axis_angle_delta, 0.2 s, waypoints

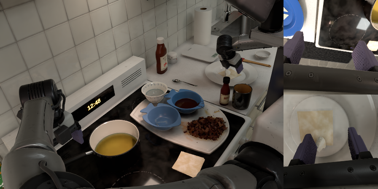R 527 -493 984, -8 -48 -87, -100 7 5, 62. L 431 455 1187, 0 0 -100, 21 -98 0, 94. Base. Camera -90 550 1677, 66 -48 -58, -64 -77 -10

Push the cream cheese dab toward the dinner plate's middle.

right position: -0.2 0.4 -0.1; rotation: 0.90 -0.28 0.34 0.1
left position: 0.0 0.0 0.0
base: 0.0 0.0 0.0
